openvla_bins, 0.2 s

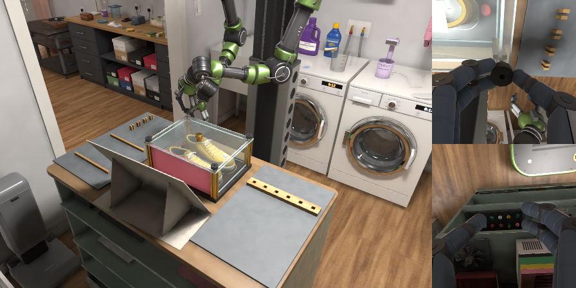R -96 -122 1852, 0 83 55, 83 31 -47, 42, tips 0 -30 145, 12 29 147, -12 29 147. L -134 -158 1500, -9 79 60, -80 -41 43, 18, tips 0 17 144, 12 -18 146, -12 -18 146. Base. Camera 1748, 0 -83 -55

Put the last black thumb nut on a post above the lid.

128 128 128 128 128 128 85 128 128 128 128 128 128 128 128 128 128 133 131 128 128 128 7 128 128 128 128 128 128 128 128 128 128 128 128
